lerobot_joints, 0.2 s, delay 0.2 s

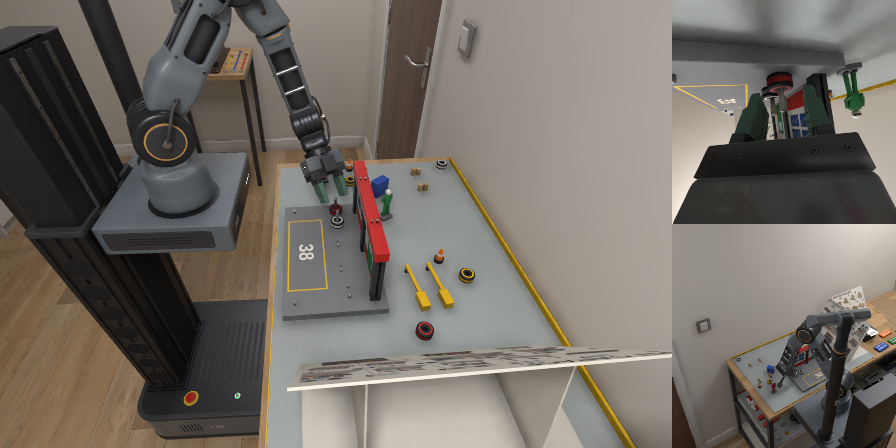R joints -27 30 133 -73 42 -25, 408 41 73, 32 -56 -77, 88 48 1, 45. Torso joints 572. Base. Camera 375 -661 609, 4 74 -67, 100 -5 1
{"j1.pos": -26.8, "j2.pos": 30.2, "j3.pos": 132.5, "j4.pos": -73.1, "j5.pos": 42.2, "j6.pos": -24.8, "grip.pos": 48, "t1.pos": 571.7, "forward.pos": 0.0, "left.pos": 0.0, "turn_left.pos": 0.0}

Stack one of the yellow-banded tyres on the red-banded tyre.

{"j1.pos": -32.1, "j2.pos": 36.4, "j3.pos": 110.2, "j4.pos": -34.5, "j5.pos": 59.1, "j6.pos": -29.3, "grip.pos": 48, "t1.pos": 571.6, "forward.pos": 0.1, "left.pos": 0.0, "turn_left.pos": 0.0}
